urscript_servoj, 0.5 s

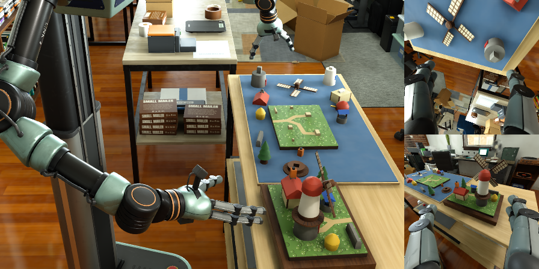R joints -17 40 82 129 -50 -18, 461 -327 190, 65 70 -29, 74 -67 3, 126, tips 0 -75 146, 12 74 147, -12 74 147. L joints -9 50 90 30 -77 29, 399 584 148, 8 33 -94, -90 -39 -22, 126, tips 0 75 145, 12 -74 147, -12 -74 147. Torso joints 945. Base. Camera 608 -1131 862, -23 81 -53, 96 27 0
servoj([-0.2936, 0.7023, 1.4347, 2.2464, -0.8653, -0.3084]) # right
rq_move(0) # right
set_thumb([0.000, -0.075, 0.146]) # right
set_index([0.012, 0.074, 0.147]) # right
set_middle([-0.012, 0.074, 0.147]) # right
servoj([-0.1518, 0.8690, 1.5711, 0.5182, -1.3426, 0.5045]) # left
rq_move(0) # left
set_thumb([0.000, 0.075, 0.145]) # left
set_index([0.012, -0.074, 0.147]) # left
set_middle([-0.012, -0.074, 0.147]) # left
set_torso([0.945])
set_base([0.000, 0.000, 0.0000])

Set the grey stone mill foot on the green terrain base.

servoj([-0.0511, 0.8446, 1.4692, 0.6603, -1.5589, 0.6523]) # left
